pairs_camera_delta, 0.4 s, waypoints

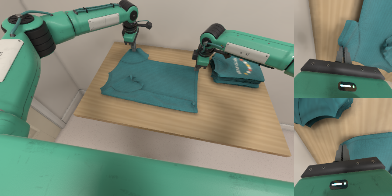R 264 -159 719, 5 39 92, -22 90 -37, 3. L -74 -282 772, 4 44 90, -22 88 -42, 4. Base. Camera 559, 0 -56 -83

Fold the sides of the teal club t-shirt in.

R: position x=-4 y=+11 z=-20 rotation rx=+5.6 ry=+1.1 rz=-0.8 grip=+1 | L: position x=-10 y=+13 z=-48 rotation rx=+6.5 ry=+1.1 rz=-0.8 grip=+1
